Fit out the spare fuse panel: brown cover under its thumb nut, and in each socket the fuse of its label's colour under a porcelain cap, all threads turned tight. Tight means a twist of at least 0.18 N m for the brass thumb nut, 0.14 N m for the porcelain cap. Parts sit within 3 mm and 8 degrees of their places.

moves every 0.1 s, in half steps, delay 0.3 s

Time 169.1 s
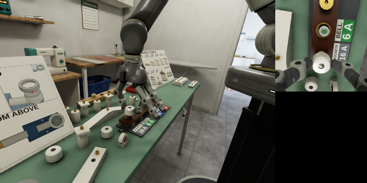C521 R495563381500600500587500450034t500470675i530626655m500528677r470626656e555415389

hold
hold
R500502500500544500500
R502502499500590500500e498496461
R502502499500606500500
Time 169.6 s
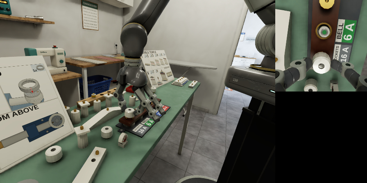C521 R495565381500600500587500451034t500471675i530626655m500528677r470626656e553416389

R500500500500606500500
R500500500500606500500
R500500500501606502500
R500500500501606502500
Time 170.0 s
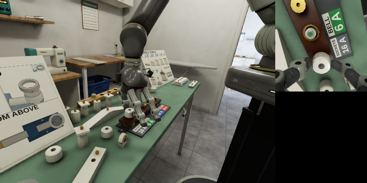C521 R495565381500600500550500413034t500471675i530626655m500528677r470626656e552416383

R500500500500606500500
R498500501500606500500
R498500501500604500500e496504452
R498500501500604500500
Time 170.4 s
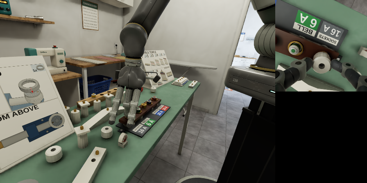C521 R496565380500600500480500402034t500471675i530626655m500529677r470626656e552415374

R498500501500606500500
R500500503500606500500
R500500503500604500500
R500500503500604500500
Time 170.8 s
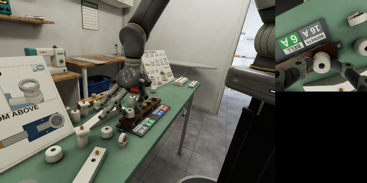C521 R495566380500600500410500456034t500471675i530626655m500529677r470626656e551416365

R500500503500606500500
R501500504502606499500
R501500504502604499500
R501500504500604500500e497524447
